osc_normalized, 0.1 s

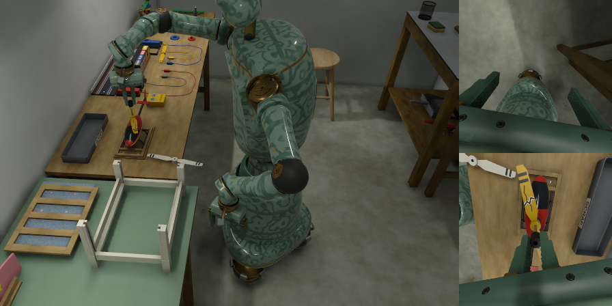R 552 -44 946, 0 1 -100, 99 12 0, 15. L 248 381 666, -1 0 -100, 79 -62 -1, 110. Base. Camera 416 1248 1768, -14 -75 -65, -99 17 2

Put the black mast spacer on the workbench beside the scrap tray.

[0.024, -0.052, 0.059, 0.000, 0.000, 0.000, 0.78, 0.000, 0.000, 0.000, 0.000, 0.000, 0.000, -0.99, 0.000, 0.000, 0.000]
